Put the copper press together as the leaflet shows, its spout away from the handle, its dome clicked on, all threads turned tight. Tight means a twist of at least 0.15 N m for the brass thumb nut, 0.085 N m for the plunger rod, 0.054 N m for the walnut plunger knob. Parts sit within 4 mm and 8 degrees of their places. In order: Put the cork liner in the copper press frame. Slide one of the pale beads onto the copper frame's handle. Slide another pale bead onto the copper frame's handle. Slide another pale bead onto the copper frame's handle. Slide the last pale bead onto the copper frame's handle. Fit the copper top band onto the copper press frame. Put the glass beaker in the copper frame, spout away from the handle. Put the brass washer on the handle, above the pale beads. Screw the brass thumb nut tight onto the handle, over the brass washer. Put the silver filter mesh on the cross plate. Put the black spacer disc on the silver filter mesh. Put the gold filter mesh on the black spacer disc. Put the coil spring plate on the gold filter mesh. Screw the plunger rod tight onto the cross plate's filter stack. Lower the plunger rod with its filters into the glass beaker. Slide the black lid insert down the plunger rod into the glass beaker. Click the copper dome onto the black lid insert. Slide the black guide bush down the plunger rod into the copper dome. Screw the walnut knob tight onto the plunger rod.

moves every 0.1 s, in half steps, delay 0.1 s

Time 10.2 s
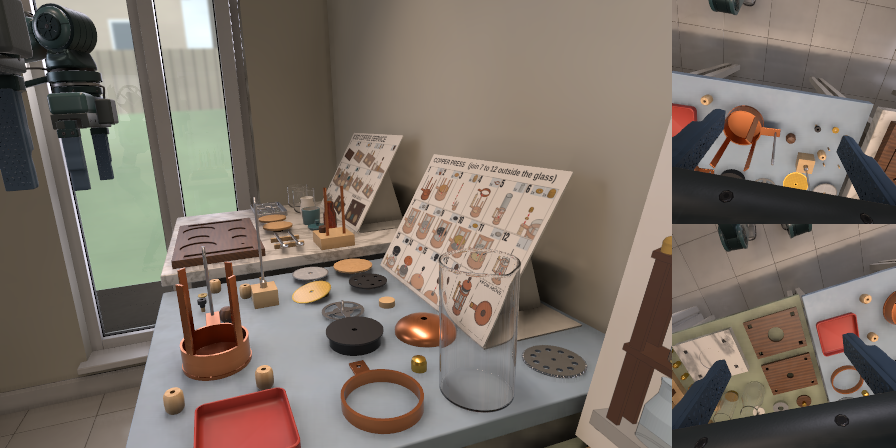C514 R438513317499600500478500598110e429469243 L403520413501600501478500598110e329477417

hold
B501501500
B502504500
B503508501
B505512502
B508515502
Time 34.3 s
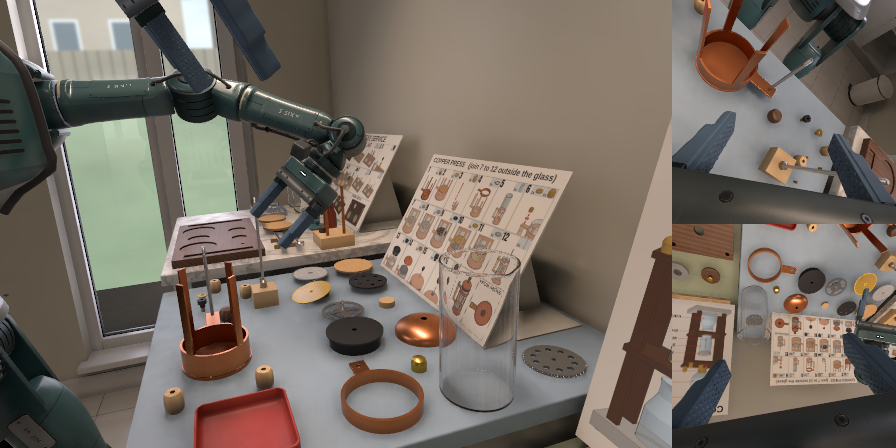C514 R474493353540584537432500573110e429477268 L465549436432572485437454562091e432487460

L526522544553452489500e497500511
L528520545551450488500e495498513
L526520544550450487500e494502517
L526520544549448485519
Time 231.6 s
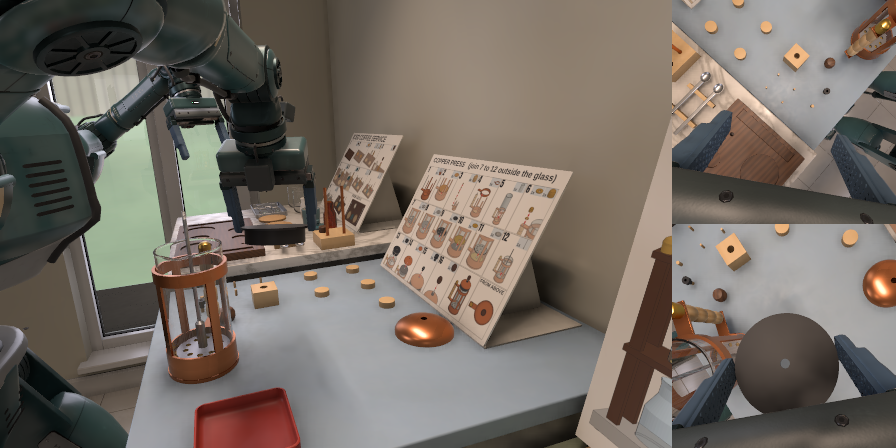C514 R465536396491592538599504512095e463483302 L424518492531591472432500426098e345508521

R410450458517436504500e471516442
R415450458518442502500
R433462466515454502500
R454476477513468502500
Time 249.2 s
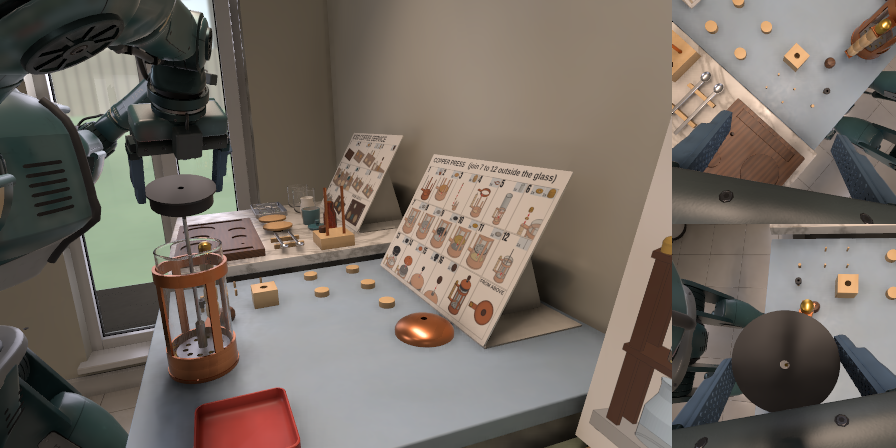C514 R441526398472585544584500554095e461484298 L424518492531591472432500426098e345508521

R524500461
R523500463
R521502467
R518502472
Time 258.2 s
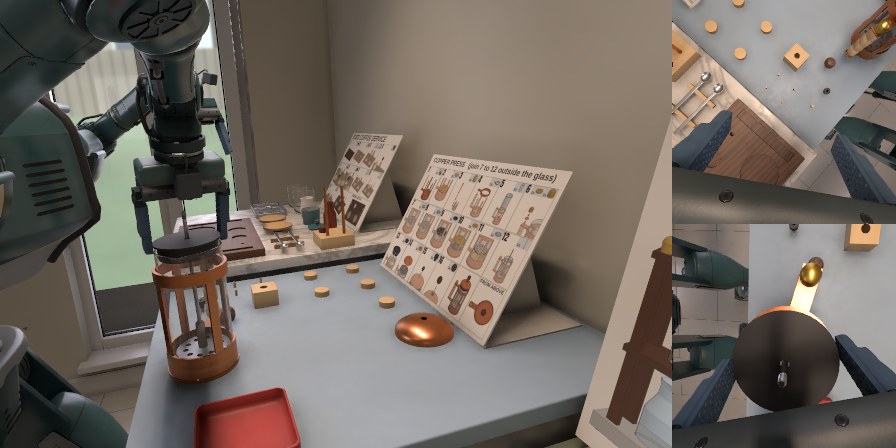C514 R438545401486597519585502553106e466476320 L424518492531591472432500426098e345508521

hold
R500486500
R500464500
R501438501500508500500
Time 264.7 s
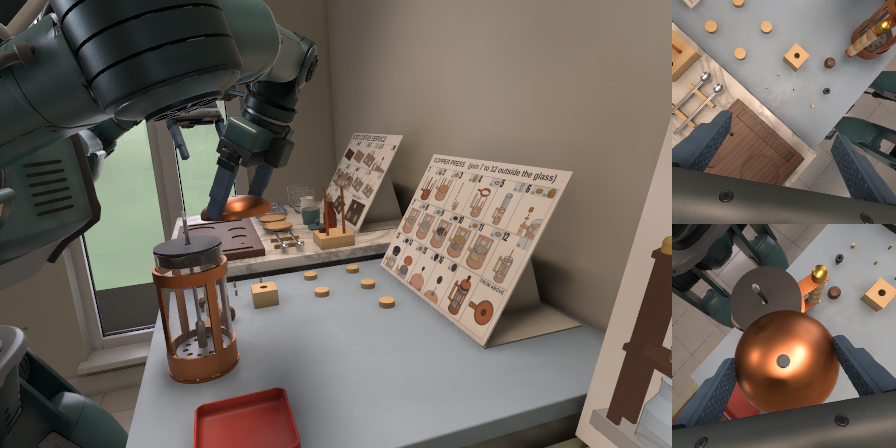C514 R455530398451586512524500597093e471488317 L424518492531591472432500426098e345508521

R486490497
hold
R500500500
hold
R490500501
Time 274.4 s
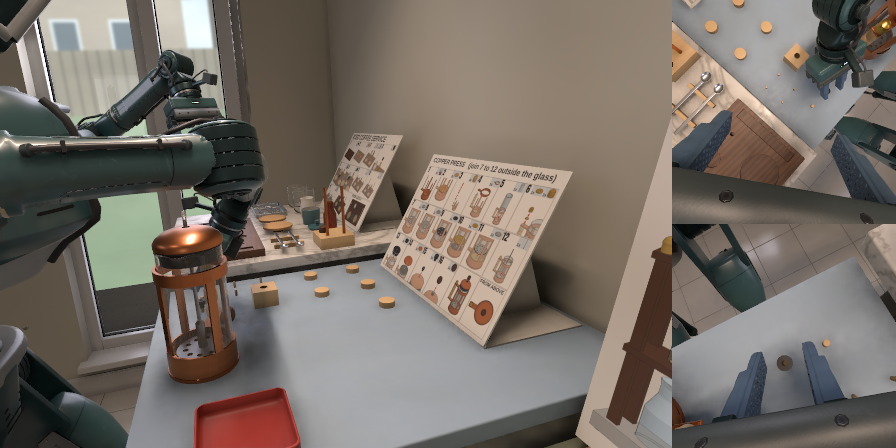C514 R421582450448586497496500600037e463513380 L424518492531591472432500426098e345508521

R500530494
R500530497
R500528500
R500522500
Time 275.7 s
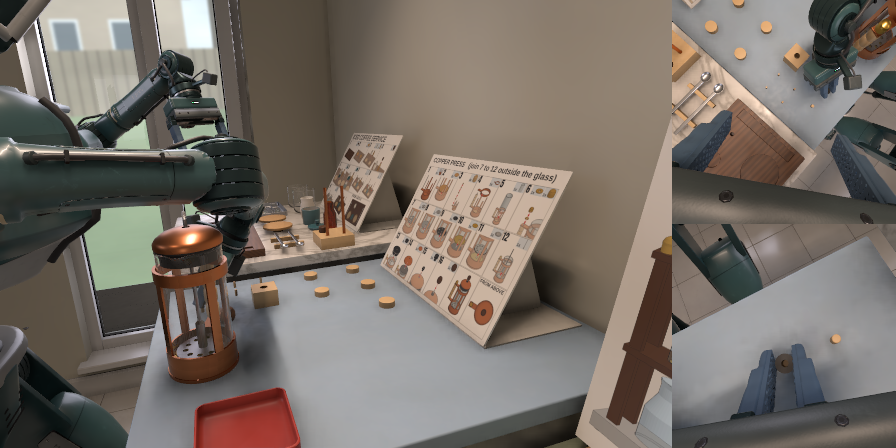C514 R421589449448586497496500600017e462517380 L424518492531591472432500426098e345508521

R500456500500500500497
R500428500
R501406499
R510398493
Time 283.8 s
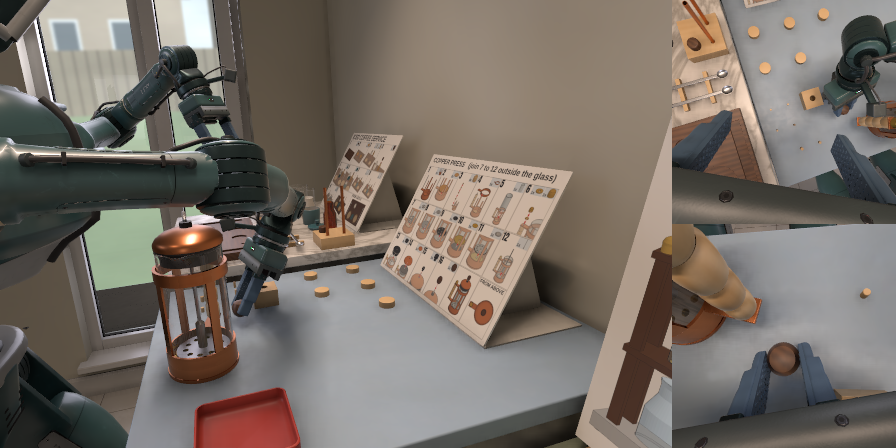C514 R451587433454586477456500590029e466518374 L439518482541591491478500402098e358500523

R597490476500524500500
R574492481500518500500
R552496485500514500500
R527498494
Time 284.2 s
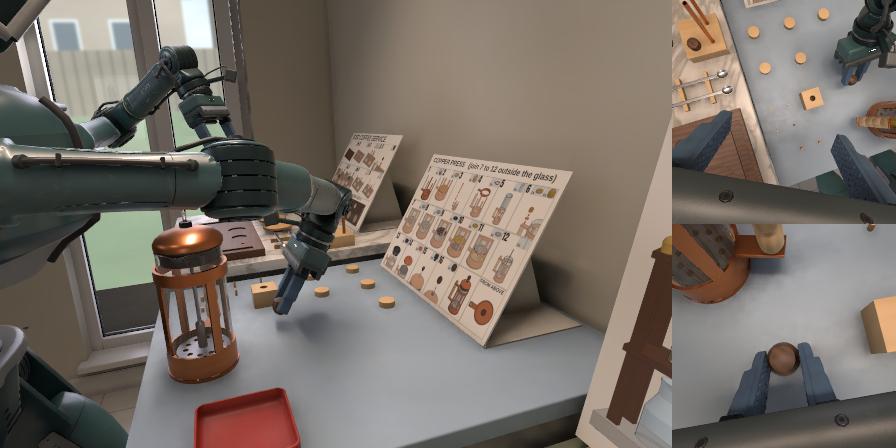C514 R469585428450586485470500595029e468518370 L439518482541591491478500402098e358500523

R509500498
R500500500
hold
hold
R500508500
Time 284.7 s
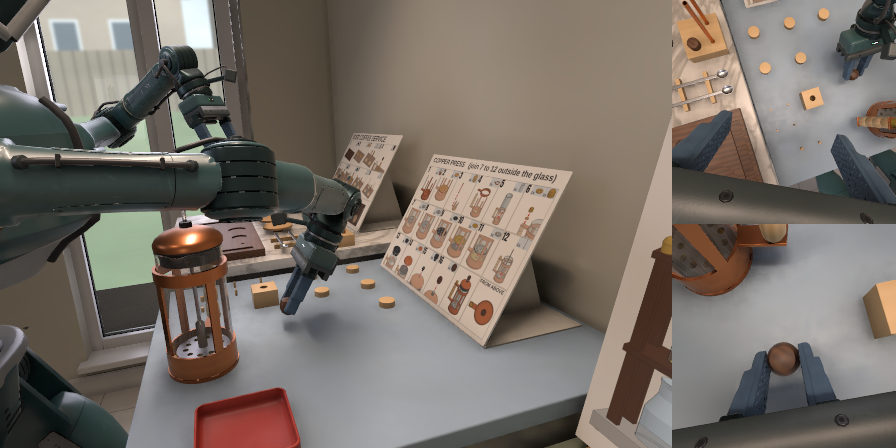C514 R469585428451586485470500595029e468518370 L439518482541591491478500402098e358500523

R500516500
R500522500
R500520500
R500518500
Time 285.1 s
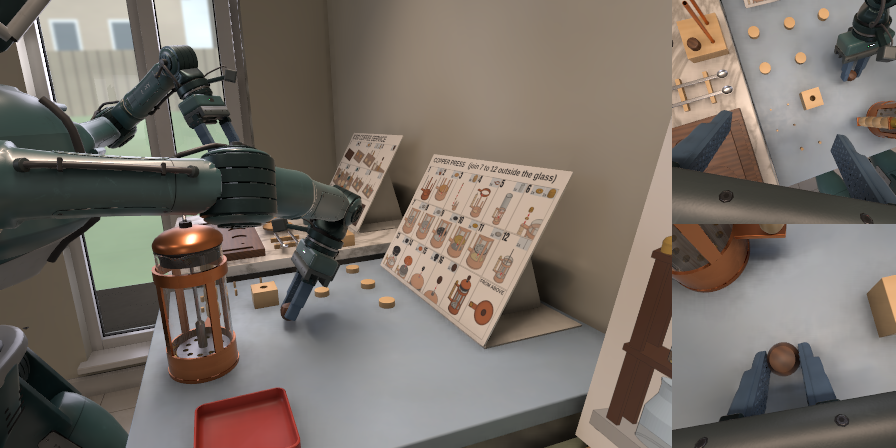C514 R469589428451586485470500595029e467520370 L439518482541591491478500402098e358500523

R500516500500500500517
R501510501
hold
R500500500
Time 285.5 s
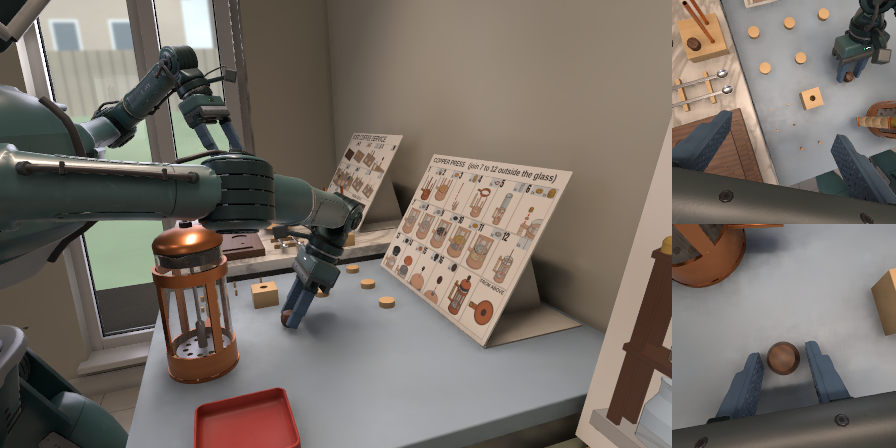C514 R469591428450586485470500595046e467522371 L439518482541591491478500402098e358500523

R499496499
R500478500
R501460501500502497500
R503456500500506489500e515452478
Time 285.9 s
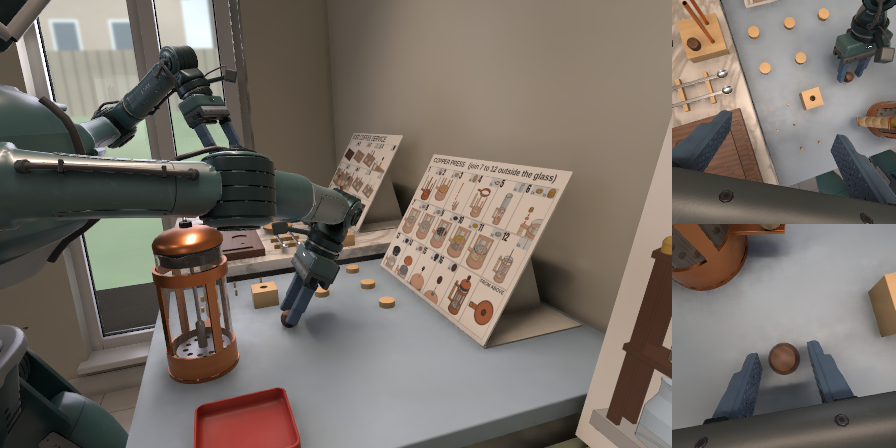C514 R469587428451586485471500596046e468519370 L439518482541591491478500402098e358500523

R504462502502508479500e517444471
R504468502504512472500e519448464
R504474502504516466500 L500500500
R497486500504516466500
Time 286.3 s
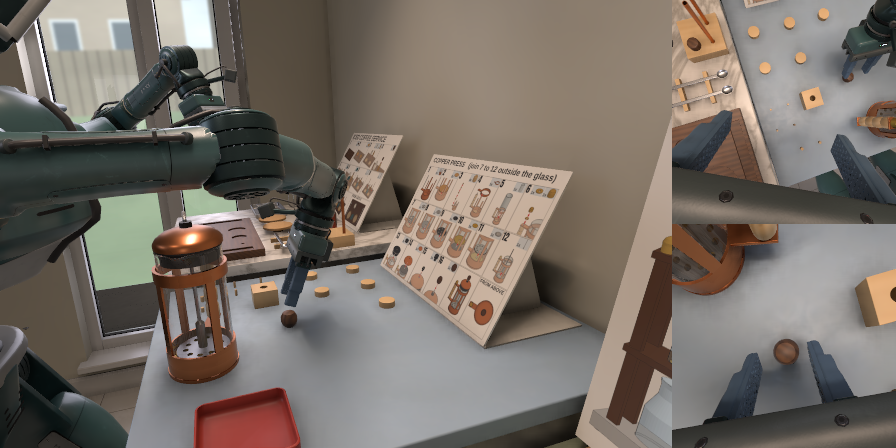C514 R470579429472596491481503598046e471507363 L439518482541591491478500402098e358500523

R493498498506516468500
R496512498508516468500
R500522500507516469500
R504520502507512475500
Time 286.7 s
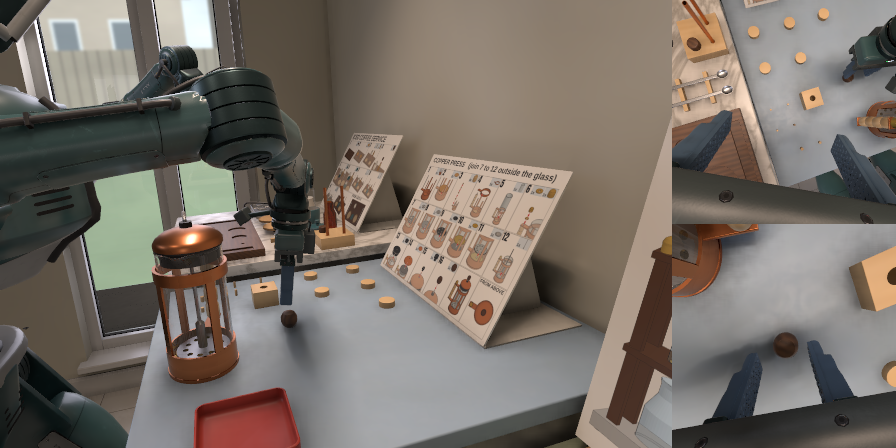C514 R469582428492600498492502600046e472500359 L439518482541591491478500402098e358500523

R503514503505508482500
R503508500
hold
hold
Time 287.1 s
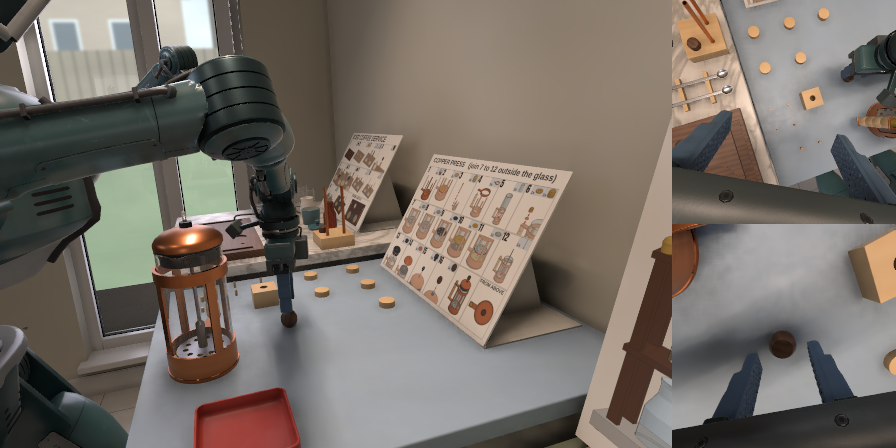C514 R470584429500600500496500600046e472498359 L439518482541591491478500402098e358500523

hold
R500510500
R499522499
R499530499
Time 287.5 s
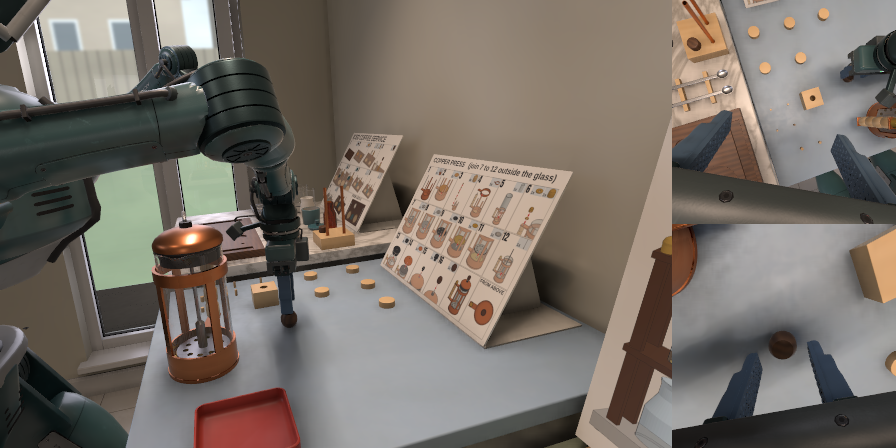C514 R469587428500600500496500600046e472500360 L439518482541591491478500402098e358500523

R500530500
R500528500
R499524499500500500464
R500512500
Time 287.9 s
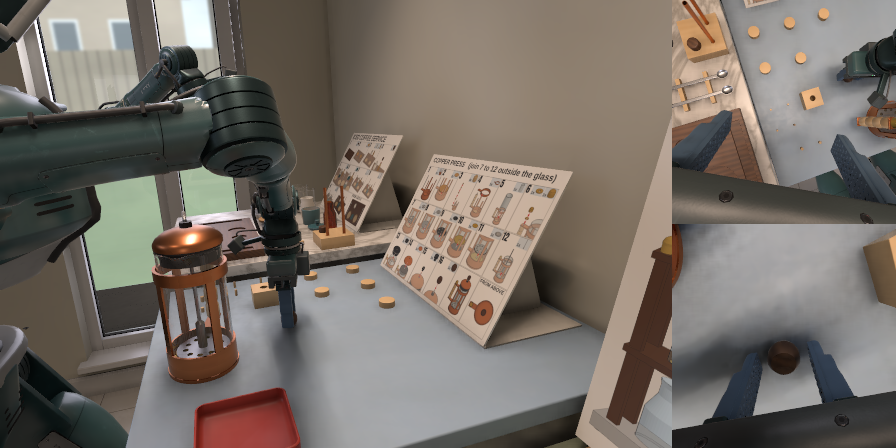C514 R469593428500600500496500600037e472504361 L439518482541591491478500402098e358500523

R500504500
hold
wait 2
R500496500
R500476500500496500500e499480499
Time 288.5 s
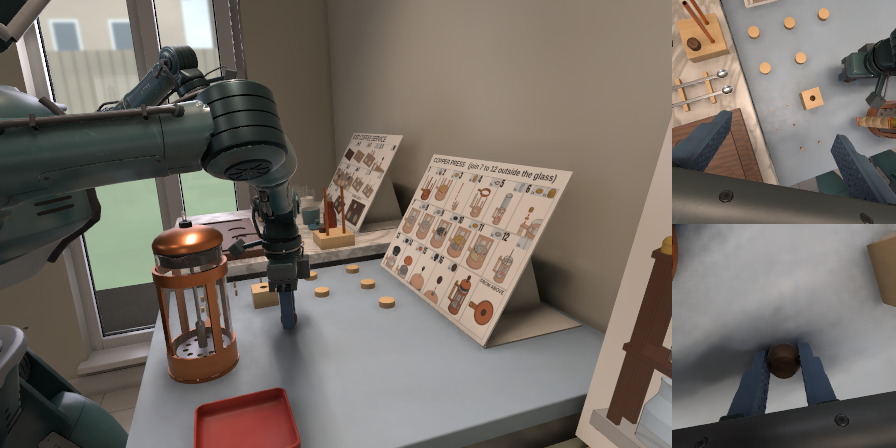C514 R469592428500600500496500600029e472504361 L439518482541591491478500402098e358500523

R500450500500488500500
R500420500500468500500
R499400499500448500500
R499390499500440500500
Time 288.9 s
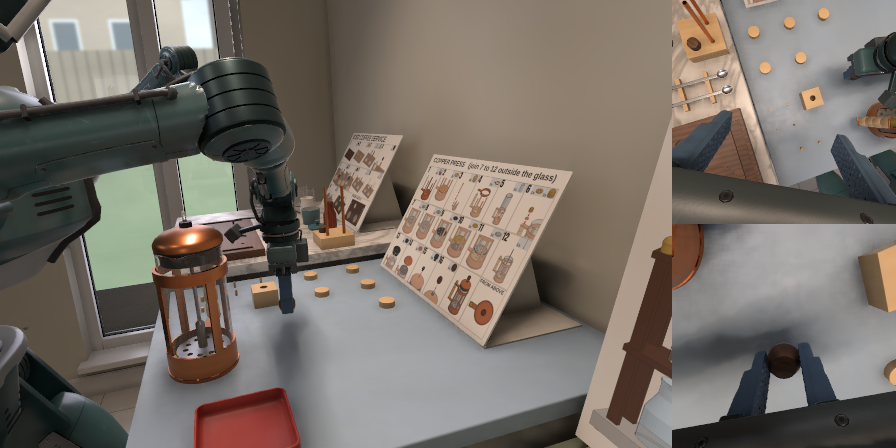C514 R469576428500600500473499596029e472495357 L439518482541591491478500402098e358500523

R496392496499438499500
R485392489499436499500
R474398480499436501500e491452473
R460406469499438501500e490452466
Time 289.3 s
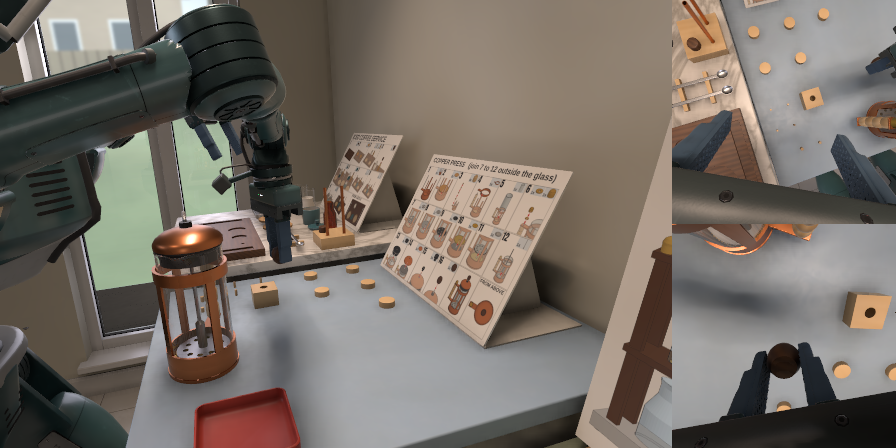C514 R467556427500600500436500577029e470484351 L439518482541591491478500402098e358500523

R447416460500438500500
R434430452499438499500
R427442447497438500500
R423450443499438501500
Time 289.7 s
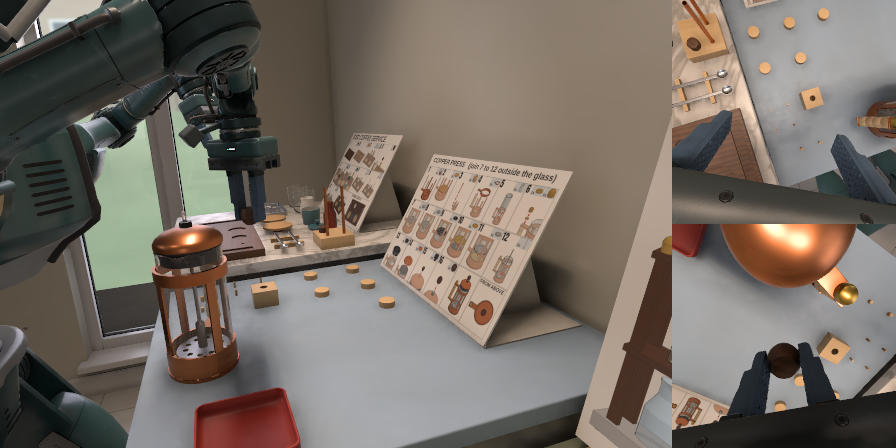C514 R455538417500600500408500539029e469477342 L439518482541591491478500402098e358500523

R425458442499440501500e492480461
R440470452499452501500
R457480468499468501500
R478490485499484501500
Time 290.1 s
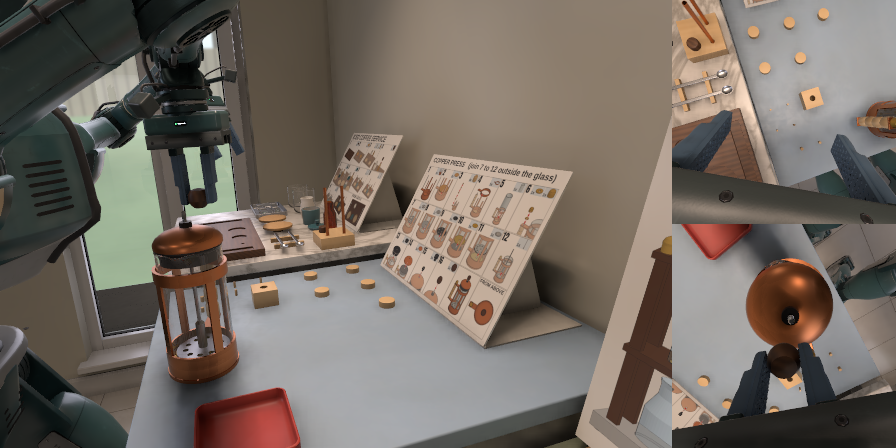C514 R441530406500600500400500501029e467474336 L438518482541591491478500402098e358500523

hold
R500500500500500500500
hold
hold
R500502492
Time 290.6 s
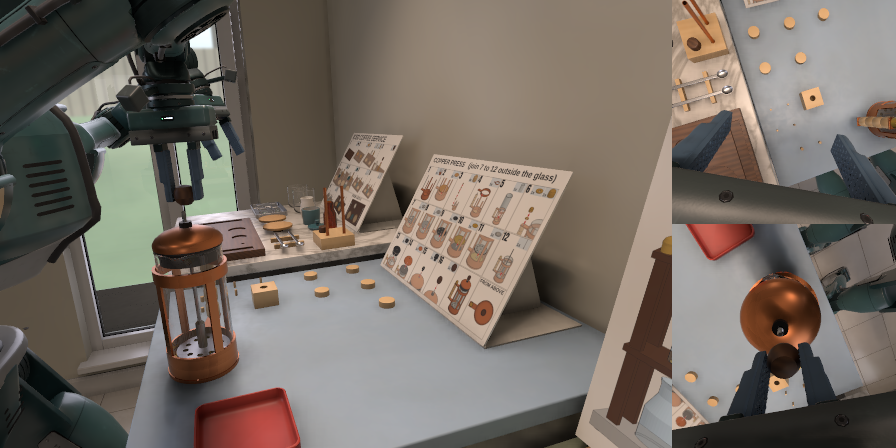C514 R439529405500600500400500496029e467474335 L439518482541591491478500402098e358500523

R501504480
R499504479
R499502484
R502504493
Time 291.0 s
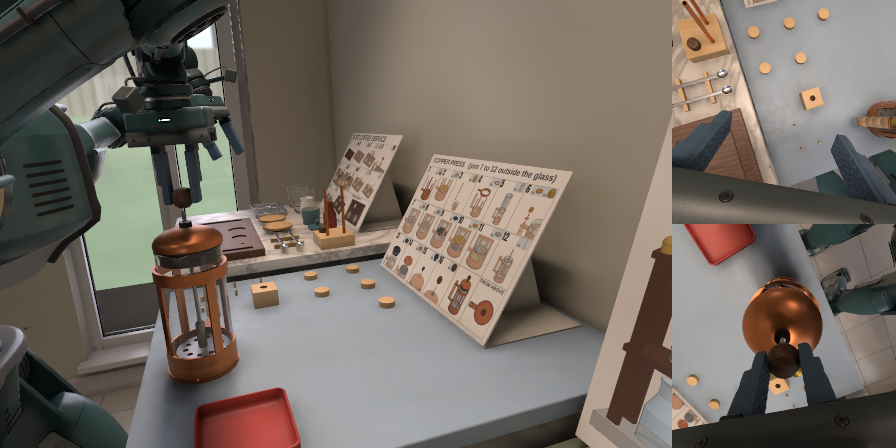C514 R439530402500600500400500496029e468474332 L439518482541591491478500402098e358500523

R501508499
R500514500
R500514500
R500510500
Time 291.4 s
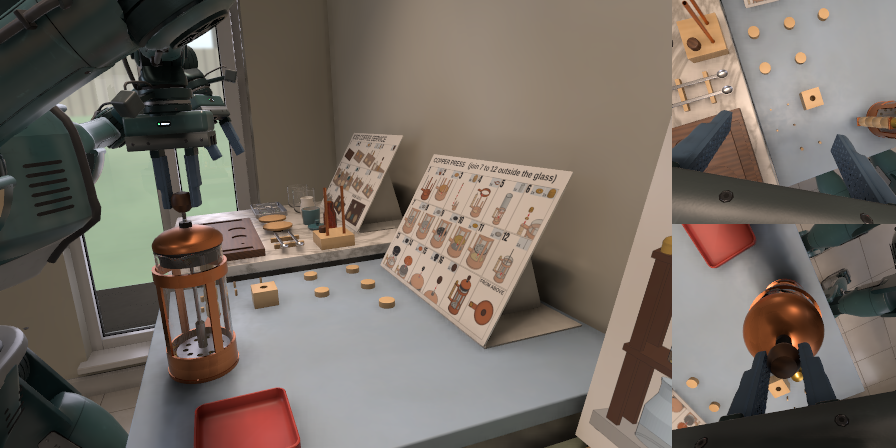C514 R439532401500600500400500496029e468476332 L439518482541591491478500402098e358500523

hold
hold
R500506500500548500500e492482497
R500508500500596500500
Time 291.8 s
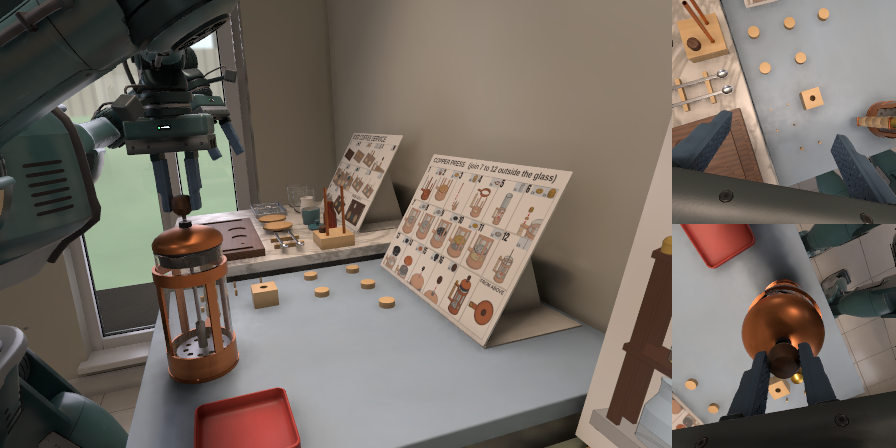C514 R439532401500600500400500510029e467474331 L439518482541591491478500402098e358500523

R500508500501616501500e479464492
R501508499501616501500e476464492
R501508499501616501500e476464495
R500508500501618501500e476464498
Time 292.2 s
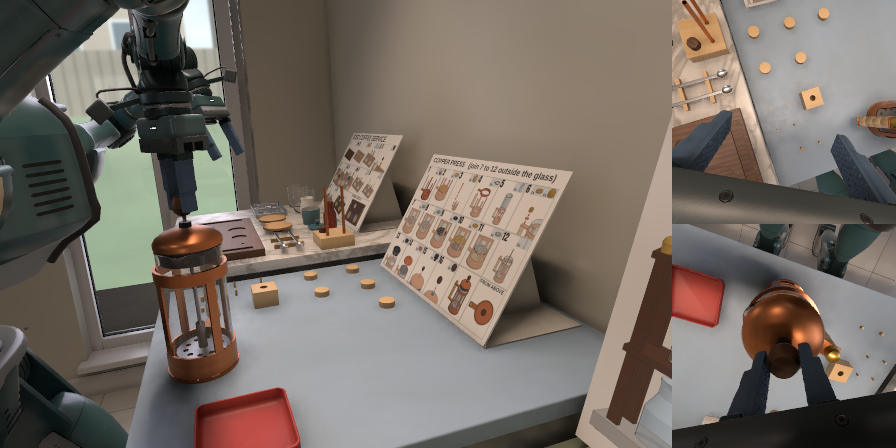C514 R439532401500600500452500588029e462466330 L438518482541591491478500402098e358500523

R499508499501618501500e475464499
R499508499501618501500e470464500
R499508499501618501500e466462501
R499508499501618501500e464462503
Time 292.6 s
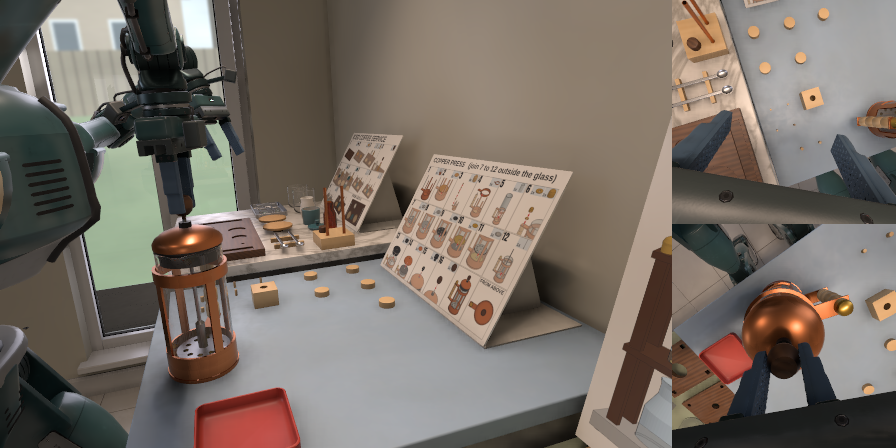C514 R439532401500600500526500597029e456457330 L438518482541591491478500402098e358500523

R499508499501618501500e462460505
R497508500501616501500e459460508
R497508500501616501500e454460512
R499508499501616501500e450460513
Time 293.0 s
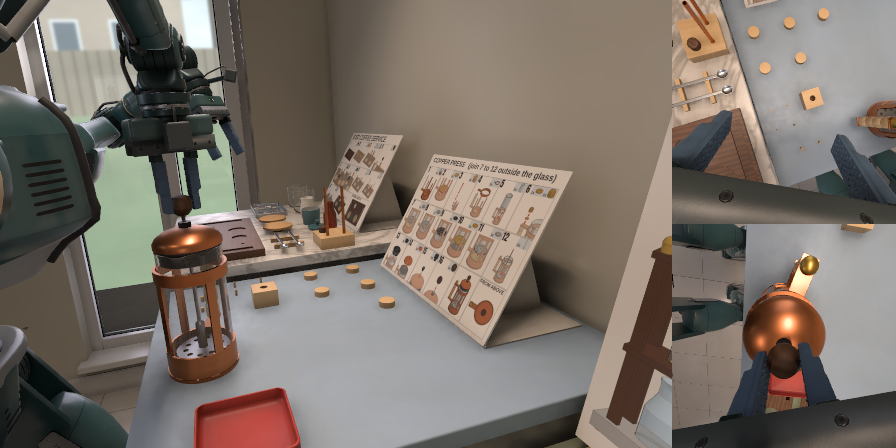C514 R439532401501600501595499532029e447449331 L438518482541591491478500402098e358500523

R499508499500618503500
R497508500500618503500e465476516
R499508501500618500500e487492509
R500508500500618500500e497498506
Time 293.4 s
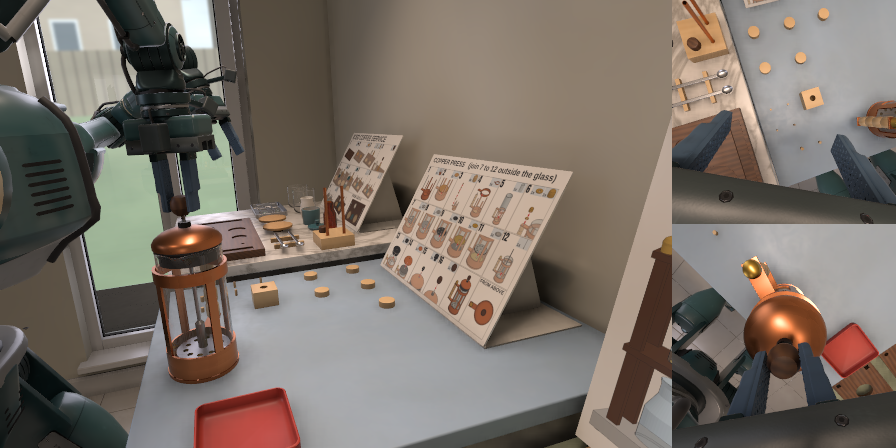C514 R439532401501600500590499457029e439443333 L438518482541591491478500402098e358500523

R499508499501616501500e501500504
R497508500501618501500e500500506
R499508501500618503500e503502506
R499508501500616503500e503502506
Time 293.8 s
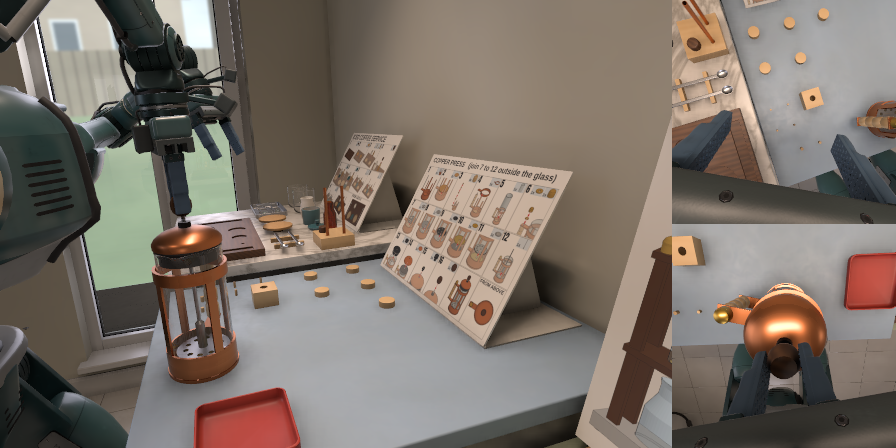C514 R439532401501600500515500401029e439443333 L438518482541591491478500402098e358500523

R500508500501618501500e503500506
R500508500501618501500e501500504
R500508500501616501500e500500506
R500508500501608501510e483490511
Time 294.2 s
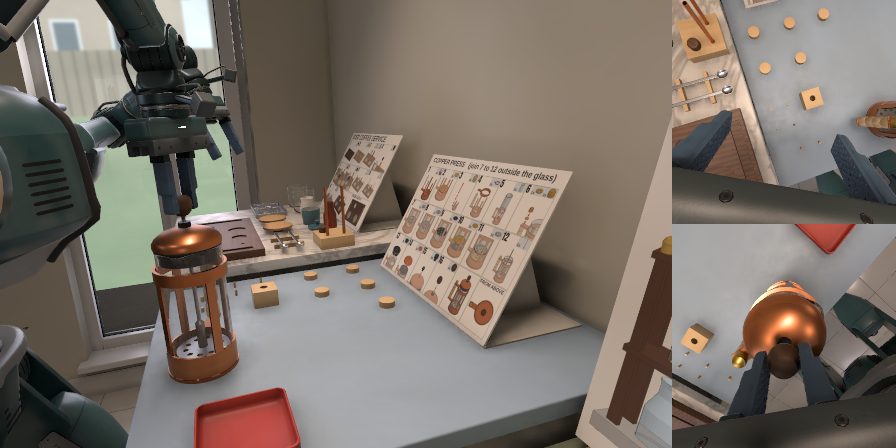C514 R439532401501600500435500424029e438443334 L439518482541591491478500402098e358500523

R499508501501570501500e481490512
R499508501e491496508
R500500500500504500500
R500498500500492500500
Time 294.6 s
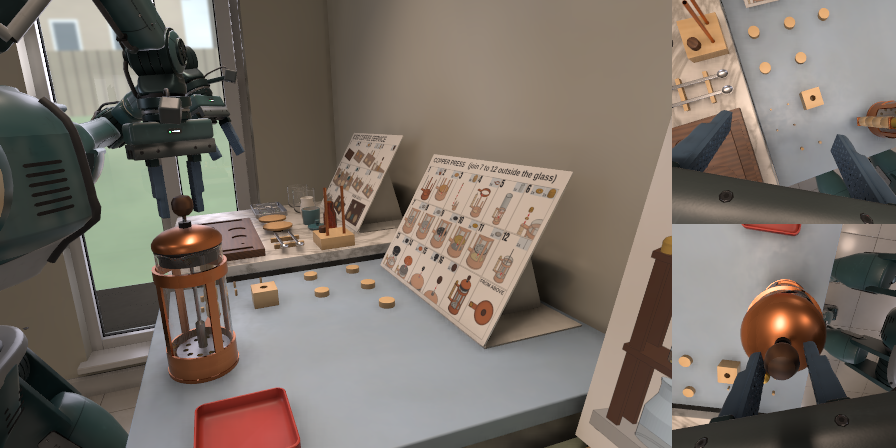C514 R439533401500600500420500440039e436441335 L439518482541591491478500402098e358500523

R500496500500450500500
R500494500500406500500
R501496499499384499500
R501498499499382499500
